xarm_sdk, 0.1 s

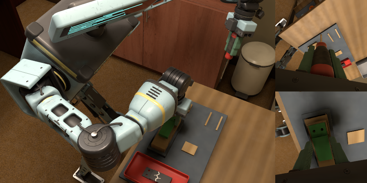R 467 -52 940, 1 1 -100, 100 1 1, 37. L 563 228 1089, 0 -34 -94, 69 -68 25, 29. Base. Camera 652 -632 1821, -31 56 -77, 88 48 0
right.set_servo_cartesian([466.5, -52.4, 940.3, 179.7, -0.8, 90.5])
right.set_gripper_position(287)
left.set_servo_cartesian([562.7, 228.4, 1089.2, 165.2, 13.8, 42.1])
left.set_gripper_position(222)
base.move(0.0, 0.0, 0.0)

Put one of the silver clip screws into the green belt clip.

right.set_servo_cartesian([470.5, -20.8, 939.8, 179.7, -0.8, 90.5])
right.set_gripper_position(152)
left.set_servo_cartesian([562.8, 229.1, 1088.5, 165.2, 13.9, 42.1])
left.set_gripper_position(0)
base.move(0.0, 0.2, 0.0)
